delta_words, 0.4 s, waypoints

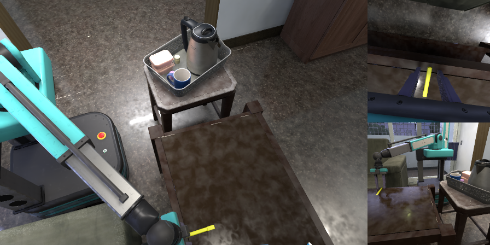R 4 939 85, 25 96 8, -28 0 96, 46. Camera 1432, 0 86 51, 100 0 0

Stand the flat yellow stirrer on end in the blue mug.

R left 1 away 1 tipaway 0 close 46
